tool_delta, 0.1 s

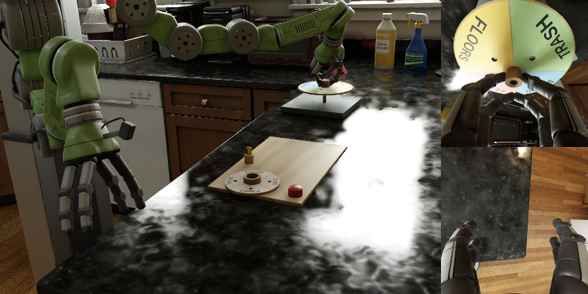R -207 366 695, 18 93 -33, -37 -24 -90, 126, tips 18 -74 147, 18 74 147, -18 74 147, -18 -74 147. L 335 378 1626, -7 88 46, -99 0 -16, 20, tips 18 17 146, 18 -19 146, -18 -5 141, -18 5 141. Base. Camera 483, -2 35 94, 100 5 0

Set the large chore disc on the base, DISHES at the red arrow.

R500500500500500500500i500500500m500500500 L497496507501501499485t500471485i500542476m500525484r500475484 B500500500
